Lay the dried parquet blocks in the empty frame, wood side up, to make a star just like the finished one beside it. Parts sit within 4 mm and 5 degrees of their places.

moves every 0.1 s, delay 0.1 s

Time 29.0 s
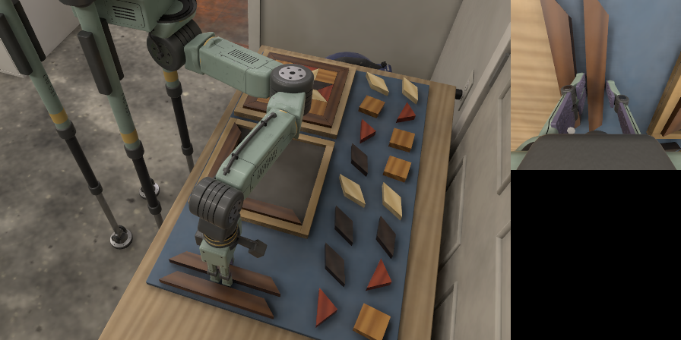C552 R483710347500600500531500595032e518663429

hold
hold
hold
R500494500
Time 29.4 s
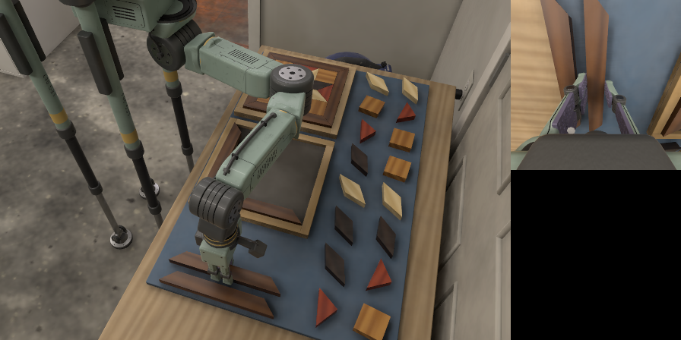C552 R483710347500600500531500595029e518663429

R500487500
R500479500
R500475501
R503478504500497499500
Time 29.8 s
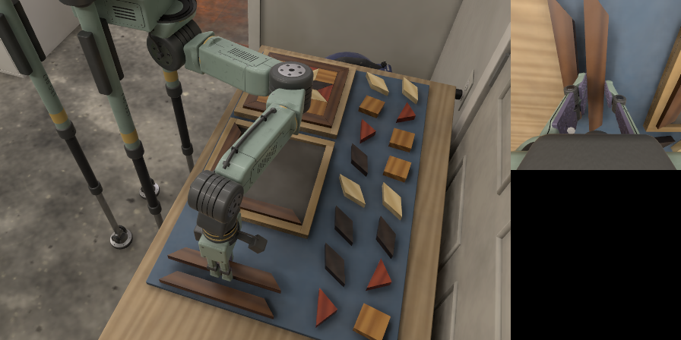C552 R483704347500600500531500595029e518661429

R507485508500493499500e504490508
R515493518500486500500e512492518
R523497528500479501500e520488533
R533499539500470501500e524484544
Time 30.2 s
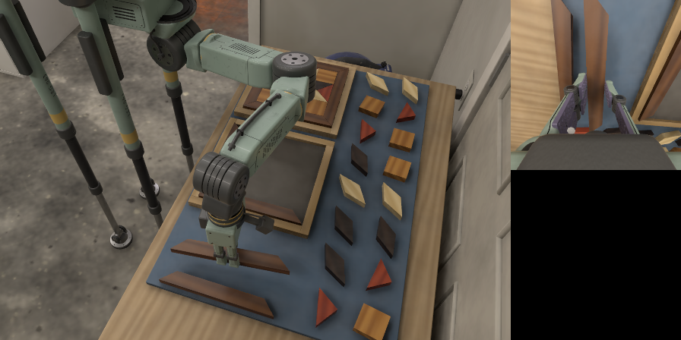C552 R487699352501600500517500599029e520657433

R540500547501463500500e526487554
R543500551501460500500e524493558
R543500552501460500500e520496559
R545500553500459500500e516496562
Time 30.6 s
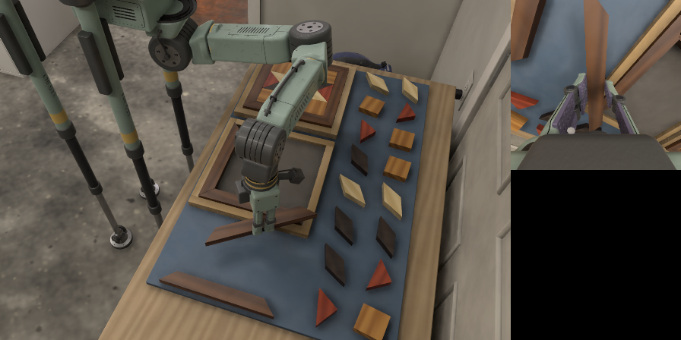C552 R504699372500600500464500593029e530652454

R544500553500459500500e511496561
R542501551501460501500e506496558
R540502548501462501500
R533503538501470500500
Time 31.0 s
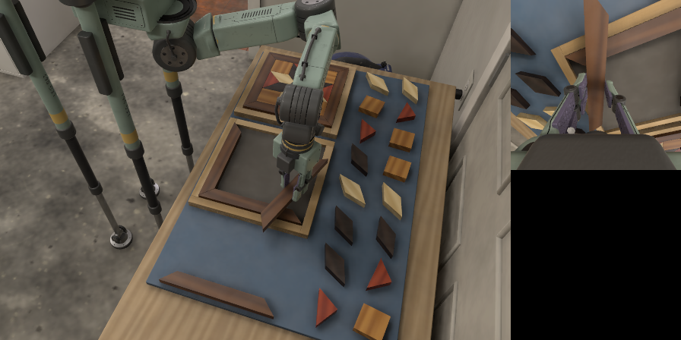C552 R522699394500600499418500558029e535651480

R525504529501477500500
R514505517501486500500
R507505508500494500500
R502504502500498499500
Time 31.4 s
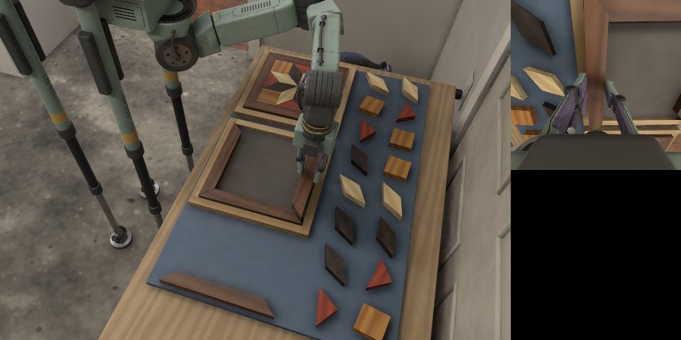C552 R531701405499600500405500532029e535652494

R501503501
R500502500
hold
hold
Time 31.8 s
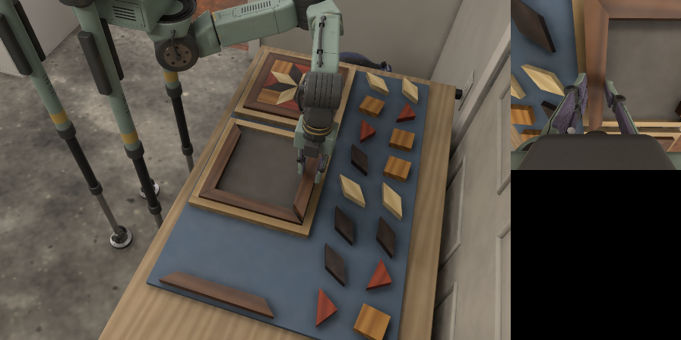C552 R531702405500600500405500531029e535652495

hold
R500501500
R500503500e500499500
R500504500e500499500
R500504500
R500505500
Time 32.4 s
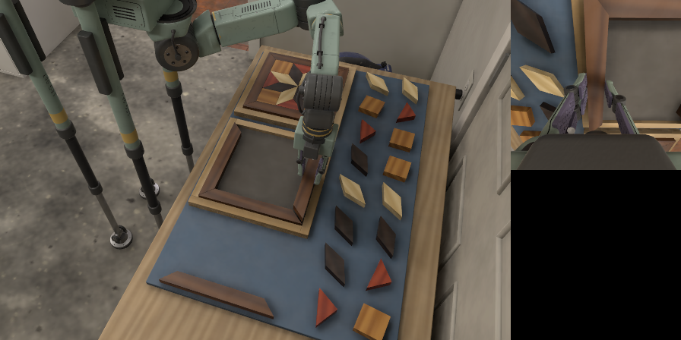C552 R531704405500600500405500531029e535652495

R499505500
R499505499
R500505499
R500505500
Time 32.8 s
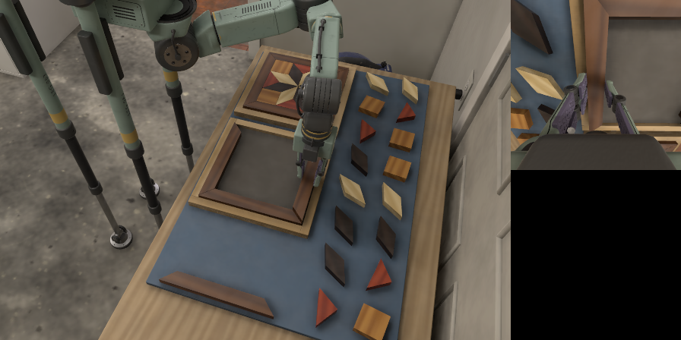C552 R531706405500600500405500531029e535653495

R501505500
R501504500
R501504499
R500503500500500500510
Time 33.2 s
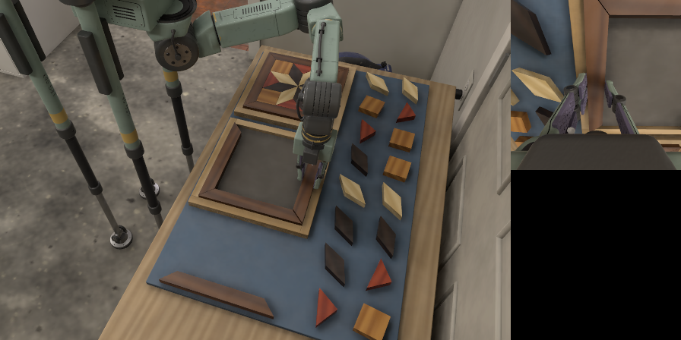C552 R531708405500600500405500531029e535654495

R500501500500500500504
hold
hold
hold
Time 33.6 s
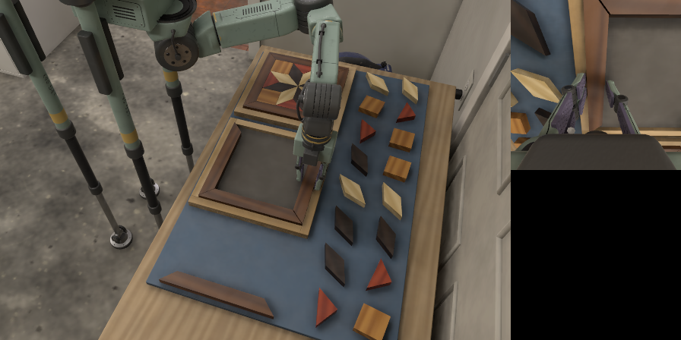C552 R531709405500600500405500531033e536655495

hold
R500494500
R500488500500500500503
R498483498500502500500e498490497
R496482494500504500500e498489493
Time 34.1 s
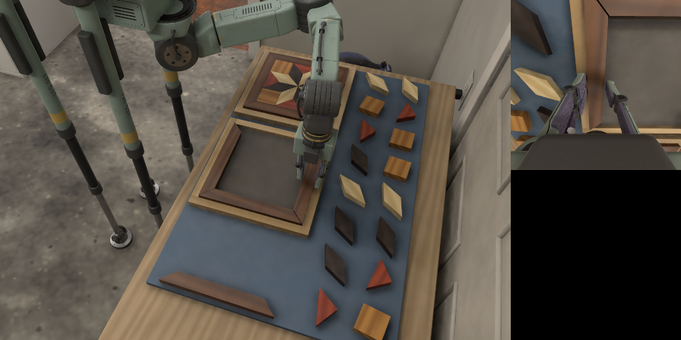C552 R531706405500600500405500531033e535654495

R489485485500510500500e499491483
R482491475500516500500e501497473
R472497463500524500500e501501459
R465500454500530500500e499503450
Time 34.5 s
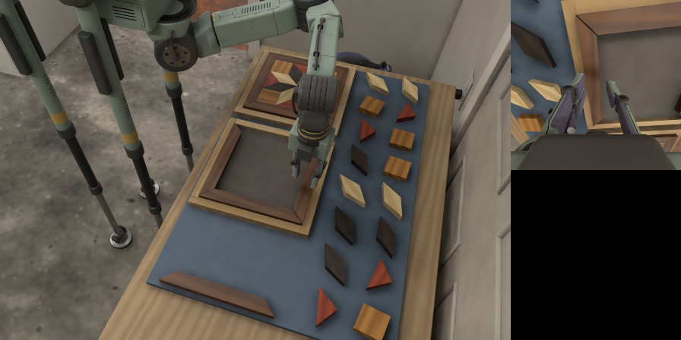C552 R527700399500600500410500543036e535651488

R460501448500534500500e495503442
R459500446500535500500e490502439
R458500445500536500500e485503438
R458500445500536500500e480503438
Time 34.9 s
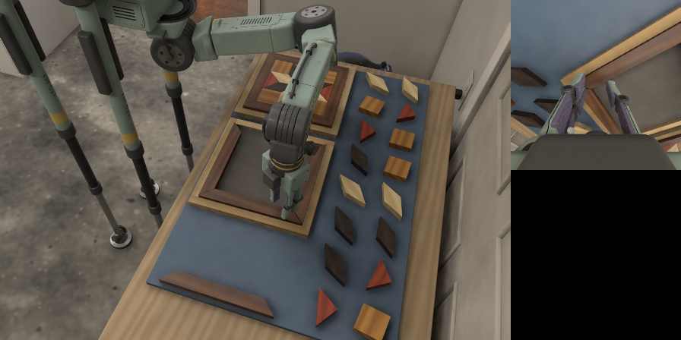C552 R512700378500600500439500579036e533651465

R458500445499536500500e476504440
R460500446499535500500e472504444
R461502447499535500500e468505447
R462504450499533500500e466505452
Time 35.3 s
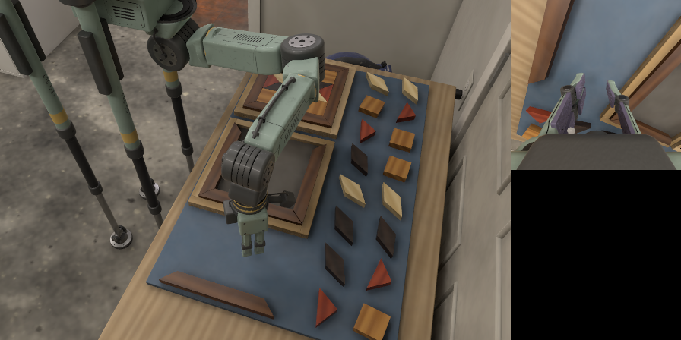C552 R494700355500600501486499599036e523653439

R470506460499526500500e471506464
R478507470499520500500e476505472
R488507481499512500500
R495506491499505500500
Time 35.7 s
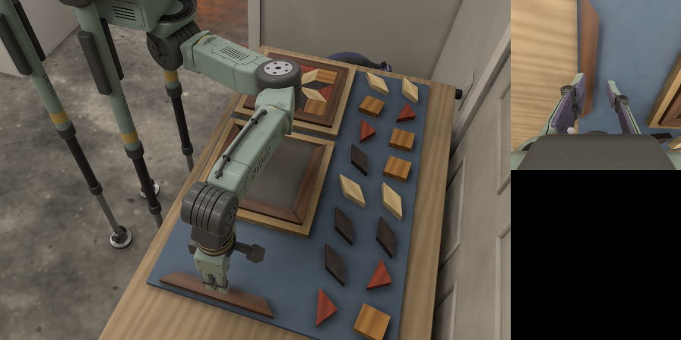C552 R481702338500600501526499597036e510655422

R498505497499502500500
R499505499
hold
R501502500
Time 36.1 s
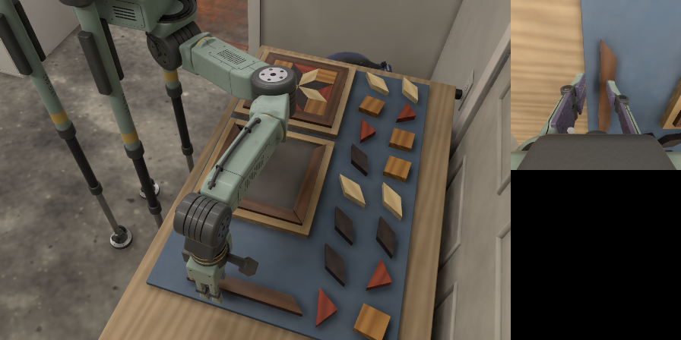C552 R479704335500600500531500595036e509656420

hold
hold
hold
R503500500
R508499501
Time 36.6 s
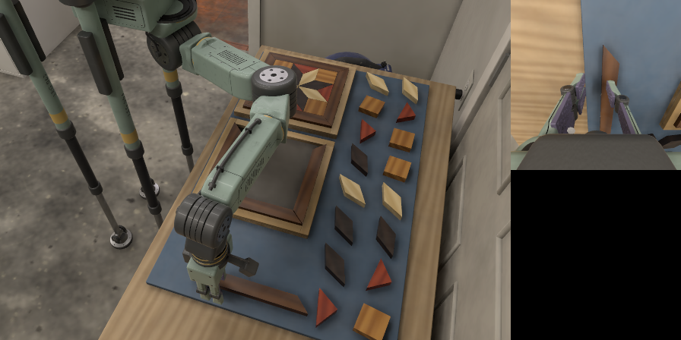C552 R480705335500600500531500595036e509657420

R519499502
R528500503
R533501503e510499511
R530500503
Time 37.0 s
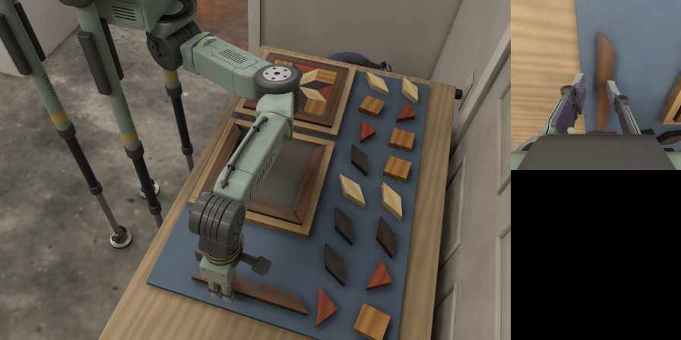C552 R487705336500600500531500595036e511657422

R521499502
R512500501
hold
hold
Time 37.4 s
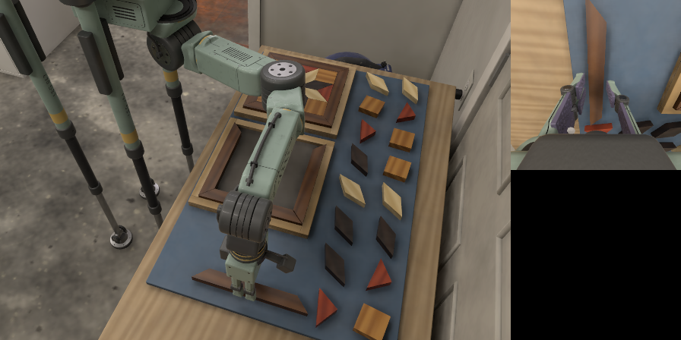C552 R496705337500600500531500595036e513657425

hold
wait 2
R500504500
R500509500
R500511500
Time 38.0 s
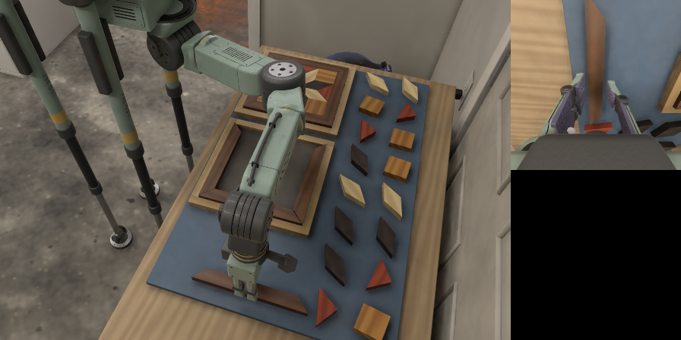C552 R496705337500600500531500595036e514657425

R500510500
R500508500
R500506500
R500503500
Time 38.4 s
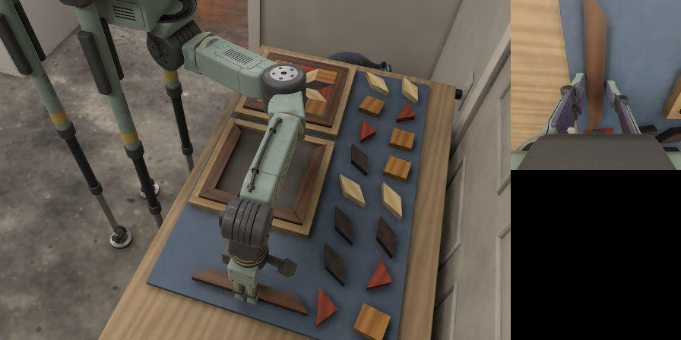C552 R496710337500600500531500595036e514660425

hold
R500500500500500500489
hold
hold
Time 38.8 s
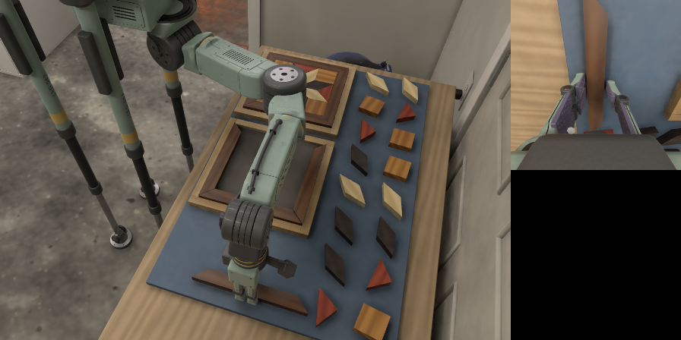C552 R496710337500600500531500595035e514660425

hold
hold
hold
R500494500
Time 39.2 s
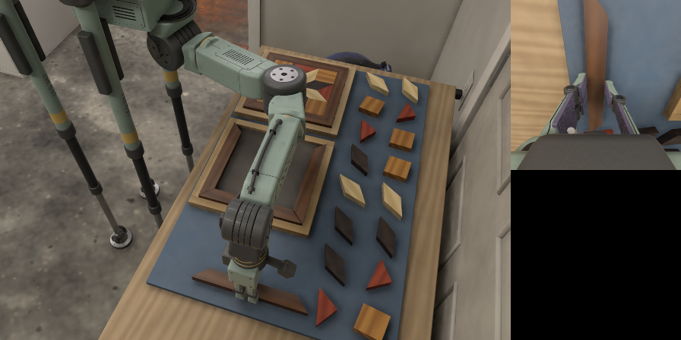C552 R496710337500600500531500595029e514660425

R500487500
R500479500e497487500
R500476500e496485499
R501478502500497500500
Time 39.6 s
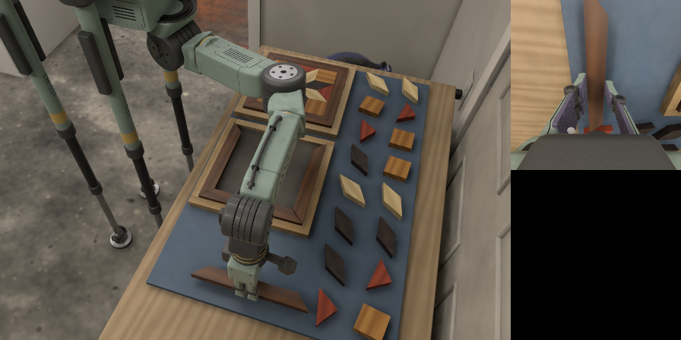C552 R496706337500600500531500595029e514658425

R501484507500494500500
R503492515500487500500
R504497523500480500500
R506500532500472500500e521496529
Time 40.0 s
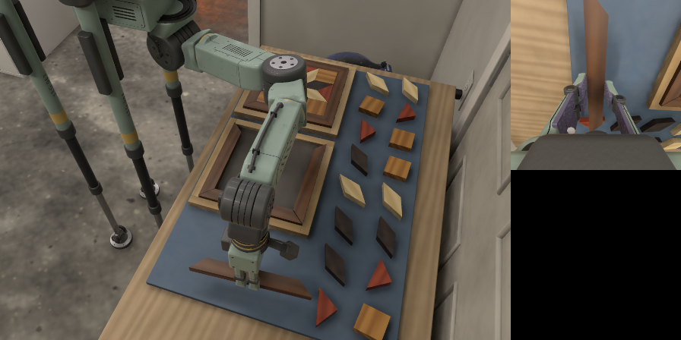C552 R497699340500600500521500598029e515654427

R507500538500466501500e523494535
R508500543500462501500e523494539
R507499544501462501500e521495540
R507499545501461500500e518494540
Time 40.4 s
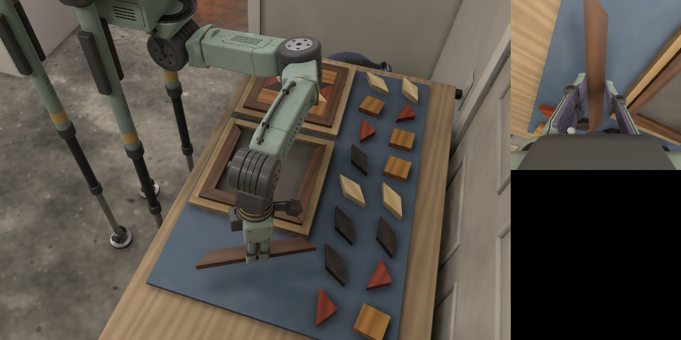C552 R499699355500600499476501597029e524652441

R507499544501461501500e515493540
R508500544501461501500e513493542
R508500543501462501500e510491541
R508500543501462500500e508490543
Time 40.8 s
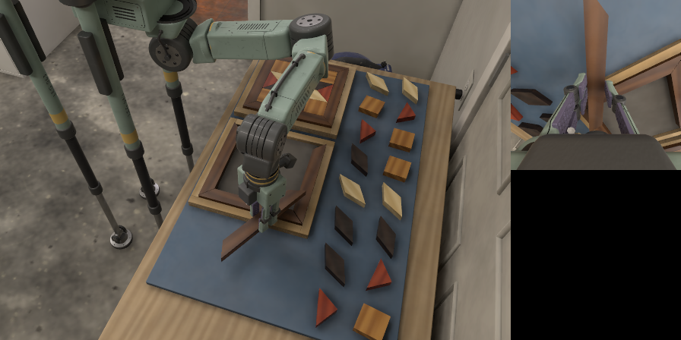C552 R502699374500600499428500569029e531649459

R507499544501462500500e505489544
R507499544500462500500e503491546
R508500544500461500500e500490547
R508500544501460501500e497489547
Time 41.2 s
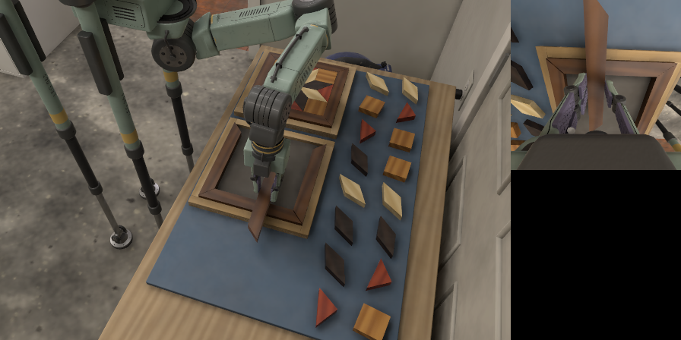C552 R505699392501600499402501521029e533645478

R508499543501461501500e494488547
R508499544501461500500e491488548
R508500544500461500500e492500547
R508500544500461500500e492508547
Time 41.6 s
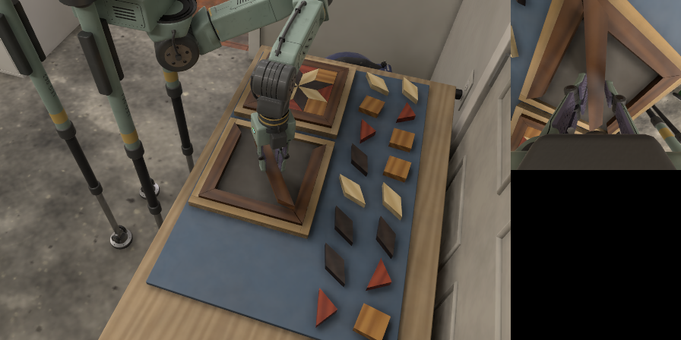C552 R509699410500600500406500465029e531641498

R508500543501462501500
R507501542501463501500
R506502539501466500500
R505503532500472500500
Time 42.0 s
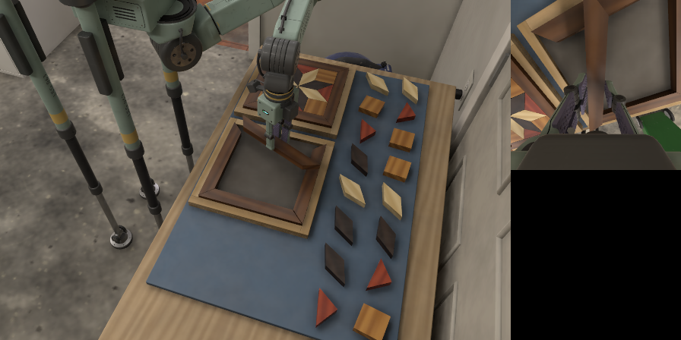C552 R512699429500600500439500421029e526642518

R504504523500479500500e485496525
R503505515501487500500e490496515
R501505507501494500500e496498506
R501504502500498500500e499501502
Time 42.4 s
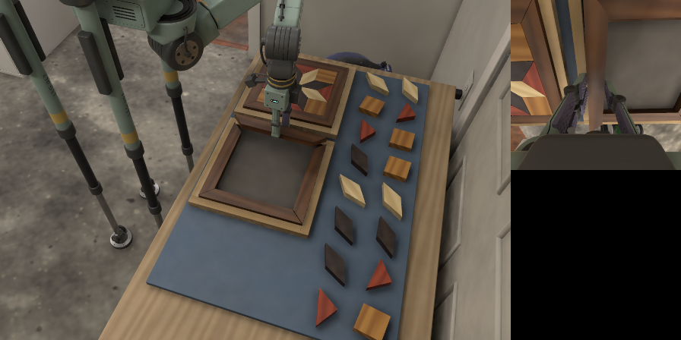C552 R513701439500600500467500406029e519641529

R501503500e500501501
hold
R500501500
hold
